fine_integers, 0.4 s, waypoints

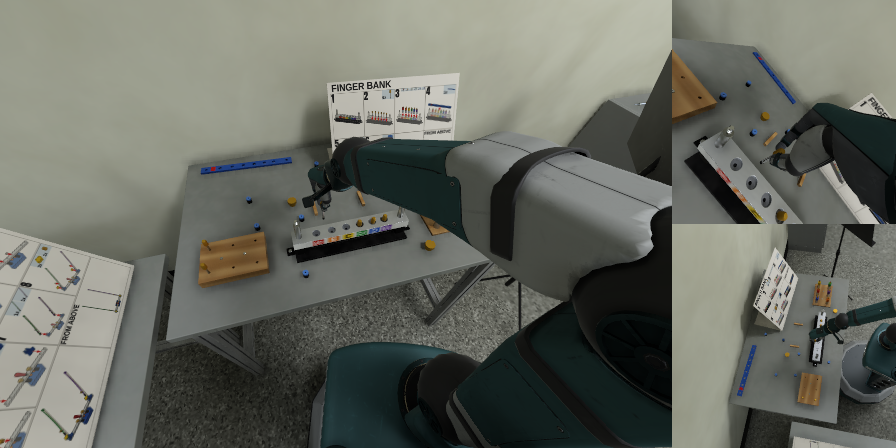R 437 246 948, 0 1 -100, 86 51 0, 0, tips 15 36 124, 16 57 126, 7 45 62. Base. Head 5 53. Camera 14 179 1424, 61 5 -79, 8 -100 0
43678,24603,94840,-15516,-27276,-89,12,1505,3588,12417,1585,5711,12575,660,4489,6246,0,0,0,787,9186

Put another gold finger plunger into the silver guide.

43500,18668,93816,-16993,-26426,4,0,1592,4822,11992,1793,4397,12115,654,4431,6300,0,-1,0,787,9186
